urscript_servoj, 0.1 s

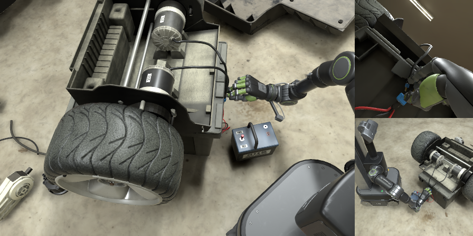R joints 96 40 13 81 -88 88 14, 528 -140 247, 62 70 -37, 24 27 93, 17, tips 16 33 113, 26 68 113, 7 66 114, -12 46 64, -26 44 58. Torso joints 123. Camera 172 295 1119, 42 -23 -88, -63 -77 -10
servoj([1.6840, 0.6948, 0.2312, 1.4064, -1.5302, 1.5280, 0.2399])
rq_move(202)
set_thumb([0.016, 0.033, 0.113])
set_index([0.026, 0.068, 0.113])
set_middle([0.007, 0.066, 0.114])
set_ring([-0.012, 0.046, 0.064])
set_little([-0.026, 0.044, 0.058])
set_torso([0.123])

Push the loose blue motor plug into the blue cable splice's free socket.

servoj([1.6693, 0.6910, 0.2486, 1.3955, -1.5247, 1.5472, 0.2357])
rq_move(194)
set_index([0.025, 0.066, 0.113])
set_middle([0.007, 0.072, 0.116])
set_little([-0.026, 0.044, 0.059])
